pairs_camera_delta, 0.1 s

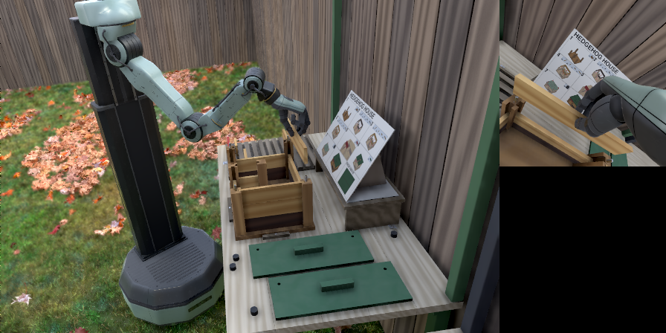R 173 -133 1445, 16 87 46, 98 -19 1, 6, tips 19 44 149, 31 69 150, 8 69 149, -13 52 67. Base. Camera 897, -9 -87 -49

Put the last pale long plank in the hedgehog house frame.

position x=-1 y=+14 z=-12 rotation rx=-0.4 ry=+0.5 rz=+0.3 grip=-6 thumb thumb_x=+4 thumb_y=+30 thumb_z=-13 index index_x=-3 index_y=-15 index_z=-6 middle middle_x=-1 middle_y=-13 middle_z=-7 ring ring_x=+0 ring_y=+0 ring_z=+0 | base forward=+0 left=+0 turn_left=+0.0
